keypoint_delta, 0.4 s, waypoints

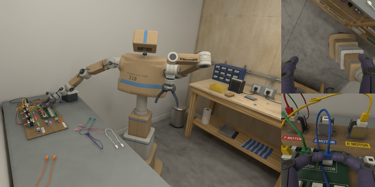R -830 777 1417, -65 49 -58, -67 0 74, 11, tips 0 -14 129, 0 14 129. L 210 520 1115, 0 100 0, -95 0 30, 126, tips 0 75 146, 0 -74 147. Base. Camera 814, 2 38 92, 100 -6 0

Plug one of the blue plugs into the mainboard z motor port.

R502500502506500494494500506t500494500i500505500 L496500500500500500500500500 B500500500
